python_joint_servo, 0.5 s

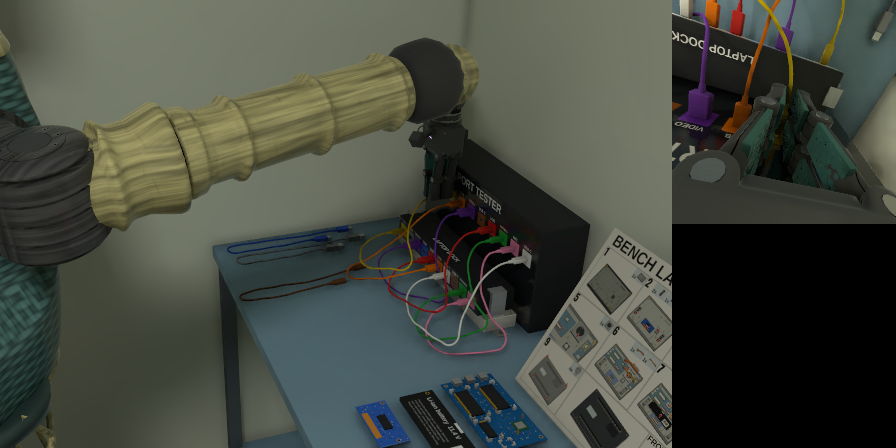R joints 98 29 59 58 112 72 -120, 972 -287 157, -1 1 -100, 60 80 0, 10. Torso joints 777. Base. Camera -471 -927 862, 76 47 -45, 53 -85 2
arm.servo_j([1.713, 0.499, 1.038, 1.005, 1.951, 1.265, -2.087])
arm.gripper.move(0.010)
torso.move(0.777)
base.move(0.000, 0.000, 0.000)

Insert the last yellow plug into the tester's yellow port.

arm.servo_j([1.707, 0.494, 1.039, 0.981, 1.946, 1.258, -2.100])
arm.gripper.move(0.000)
base.move(0.000, 0.000, -0.001)
